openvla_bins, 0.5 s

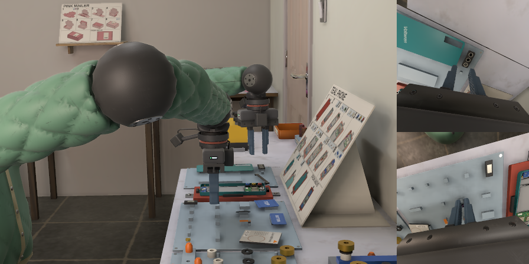R 36 150 1340, 2 98 18, 2 -18 98, 7. L 176 53 1724, 3 99 14, 99 -5 16, 28. Camera 1269, -3 -98 -19

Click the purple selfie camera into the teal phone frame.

189 113 202 128 130 128 19 128 128 128 128 128 128 66
